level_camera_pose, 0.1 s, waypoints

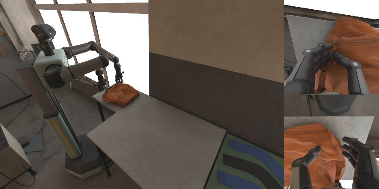R -457 837 1225, 0 100 -1, -81 0 58, 58, tips 0 -39 145, 23 37 147, 0 37 147, -23 37 147. L -304 863 1423, 1 100 0, 80 -1 -60, 1, tips 0 8 142, 23 -7 145, 0 -11 145, -23 -12 145. Base. Camera 924, -2 59 81, 100 4 0
R386709556500600499419500558058t500500500i500500500m500500500r500500500 L424716606501600500580499440001t500500500i500500500m500500500r500500500 B500500500

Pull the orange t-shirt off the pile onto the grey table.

R386712556500600499416500554058i500499500 L424716606501600501580500440001t500498499m500503499r500501500
